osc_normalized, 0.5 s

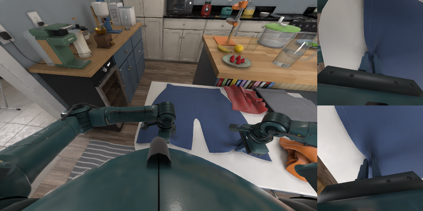R 285 -370 814, 0 0 -100, 99 -14 0, 11. L 330 -28 815, 0 -1 -100, 99 -14 1, 11. Base. Head 0 49. Camera 106 1 1315, 66 0 -75, 0 -100 0

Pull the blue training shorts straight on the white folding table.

[-0.100, -0.009, 0.042, 0.000, 0.000, 0.000, 0.91, -0.090, -0.006, 0.043, 0.010, 0.005, 0.001, 0.91, 0.000, 0.000, 0.000, 0.000, 0.000]
